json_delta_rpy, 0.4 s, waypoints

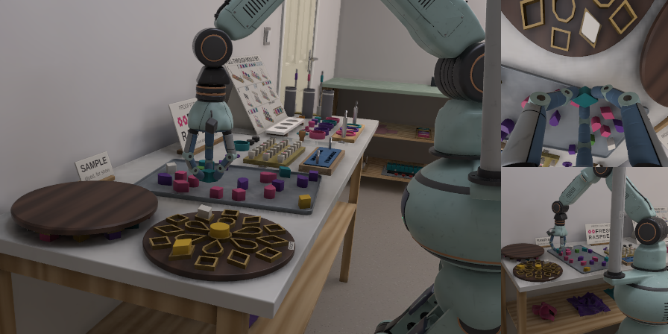R 432 284 79, 0 -1 -100, 100 4 -1, 24, tips 0 -19 146, 17 10 146, -18 10 147. Base. Camera -58 1112 365, 41 -87 -27, -89 -44 5

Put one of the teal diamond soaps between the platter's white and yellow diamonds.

{"arm": {"position": {"x": -17.8, "y": 123.1, "z": -5.0}, "rotation": {"roll": 0.3, "pitch": 0.2, "yaw": -7.8}, "grip": 0.06, "thumb": {"thumb_x": 0.0, "thumb_y": 5.0, "thumb_z": -2.1}, "index": {"index_x": -6.3, "index_y": -2.5, "index_z": -2.7}, "middle": {"middle_x": 7.7, "middle_y": -4.3, "middle_z": -3.4}}, "base": {"forward": -0.2, "left": 0.1, "turn_left": 0.0}}
